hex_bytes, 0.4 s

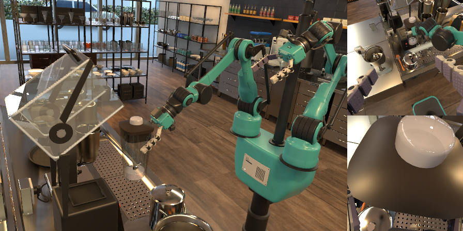R -98 522 1031, -64 67 -38, -51 0 86, 99. L 337 229 1070, -75 63 -19, -30 -8 95, 116. Camera 1844, 3 36 93, 100 -8 0

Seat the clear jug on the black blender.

8D78039028008008003A17FF8027FD800800800000
